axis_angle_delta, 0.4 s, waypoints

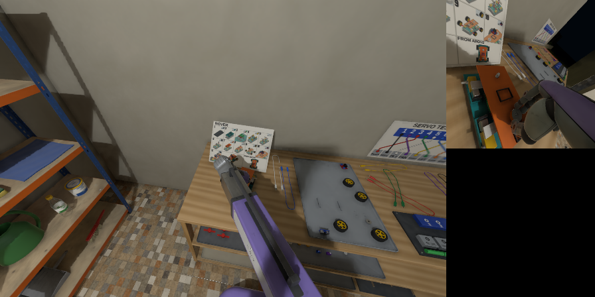R 630 181 913, 0 0 -100, 33 -94 0, 20, tips 14 30 121, 24 65 123, 6 64 122, -7 28 64, -17 31 57. Base. Camera 40 186 1680, 75 13 -65, 17 -99 0

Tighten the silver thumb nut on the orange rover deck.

position: 0.1 0.0 -0.5; rotation: 0.02 -0.05 -1.00 1.3; gripper: 2.3; thumb: 0.0 -0.2 0.0; index: 0.0 0.1 0.0; middle: 0.0 0.2 0.0; ring: 0.0 0.0 -0.1; little: 0.1 0.0 0.1
base: -0.1 0.1 0.0
